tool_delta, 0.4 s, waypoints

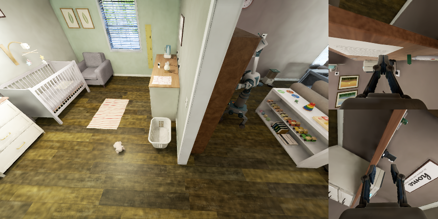R 1143 1208 2142, -97 16 19, -23 -85 -48, 40. L 862 1190 1927, -25 62 74, -95 0 -31, 0. Base. Camera 1233, 1 69 72, 100 -1 0

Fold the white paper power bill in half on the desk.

R500500500500500500500 L515497517500500500501 B500500500
